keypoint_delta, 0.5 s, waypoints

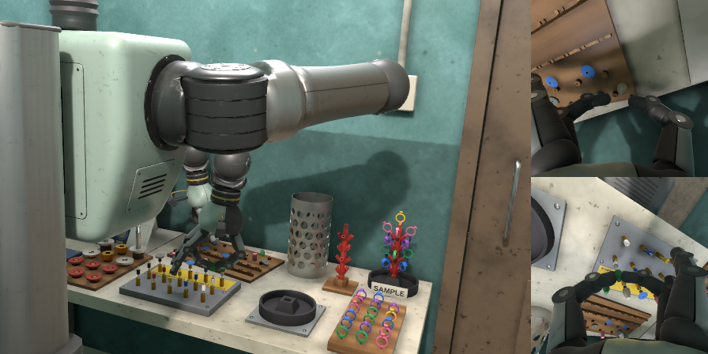R -90 427 994, -14 99 -2, -98 -14 -13, 4, tips 0 -13 129, 23 78 145, 0 9 130, -23 78 145. L -142 469 1325, 16 99 0, -53 8 84, 22, tips 0 21 129, 23 -103 129, 0 -19 130, -23 -101 131. Base. Camera 500, 1 22 98, 100 -5 0

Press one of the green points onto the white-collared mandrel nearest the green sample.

R501511498496499500505500502t500506496i500500500m500491495r500500500 L500500499502500497497500504t500500500i500500500m500500500r500498498 B500500500
